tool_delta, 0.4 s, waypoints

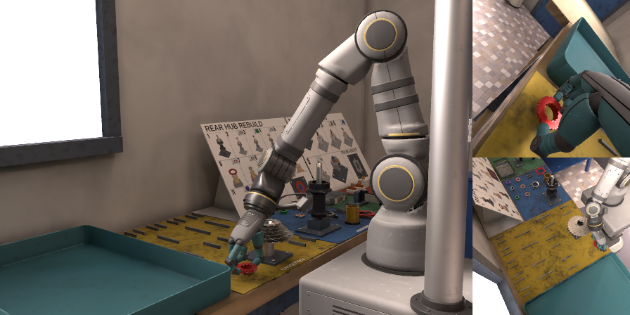R 14 333 856, 0 100 0, -71 0 -71, 22, tips 13 15 90, 14 63 91, 5 37 57. Camera 1147, 0 13 99, 100 1 0

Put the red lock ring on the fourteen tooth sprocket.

R500500490500500500485t500504499i501495499m500500496
